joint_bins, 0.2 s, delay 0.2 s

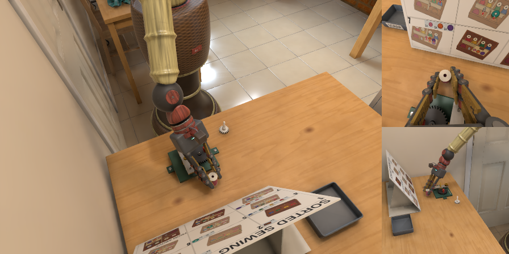R joints 35 56 8 76 65 23 86, 770 -404 45, 58 2 -81, 2 -100 0, 26. Torso joints 250. Camera 1016 -604 714, -52 32 -79, 62 78 -9

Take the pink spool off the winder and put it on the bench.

128 128 129 128 130 127 126 80 128
